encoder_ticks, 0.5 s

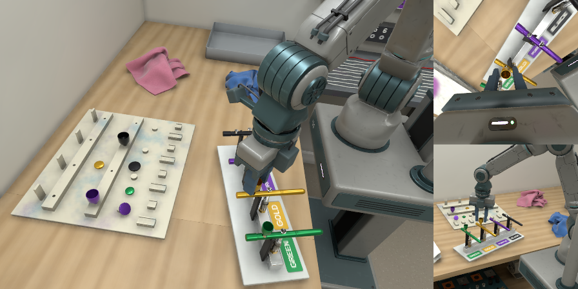R joints -55 18 -10 111 3 51 80, 372 323 939, 1 -1 -100, -59 -80 0, 30. Torso joints 453. Base. Camera 441 654 1341, 3 -72 -70, -99 -13 9
1423,2254,1932,3312,2081,2628,2957,30,453,0,0,2048

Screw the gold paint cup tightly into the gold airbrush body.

1529,2248,2054,3315,2041,2624,2374,30,453,0,0,2048
